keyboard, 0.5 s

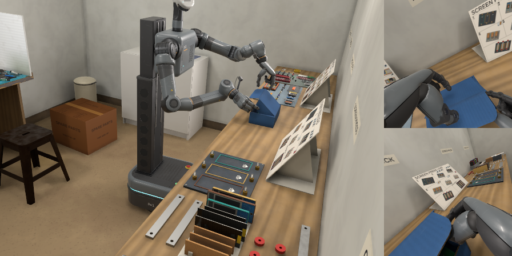R 405 659 1699, 88 47 -9, -9 -2 -100, 0, tips 17 37 124, 24 54 125, 6 45 63, -14 43 56. L 452 555 1789, -18 98 -9, -95 -15 26, 31, tips 17 -14 124, 26 -78 125, 6 -44 75, -13 -40 67. Base. Camera 1574, 3 43 90, 100 -7 0

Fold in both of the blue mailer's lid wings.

L> a11 f23 s57 i9 e8 j5
